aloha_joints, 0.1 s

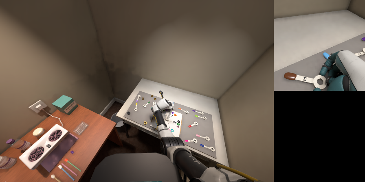R joints 26 -2 51 -44 -55 108, 592 -295 786, 41 8 -91, 18 -98 0, 15, tips 17 26 107, 18 67 108, 6 44 74, -10 40 66, -21 39 60. Torso joints 411. Base. Camera 77 -5 1516, 70 -1 -72, -2 -100 0
[0.449, -0.036, 0.896, -0.763, -0.952, 1.884, 0.15, 0.017, 0.026, 0.107, 0.018, 0.067, 0.108, 0.006, 0.044, 0.074, -0.010, 0.040, 0.066, -0.021, 0.039, 0.060, 0.411, 0.000, 0.000, 0.000]

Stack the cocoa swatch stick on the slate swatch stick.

[0.450, -0.036, 0.892, -0.764, -0.949, 1.886, 0.15, 0.017, 0.025, 0.105, 0.018, 0.064, 0.106, 0.006, 0.044, 0.073, -0.010, 0.040, 0.066, -0.021, 0.039, 0.059, 0.411, 0.000, 0.000, -0.001]
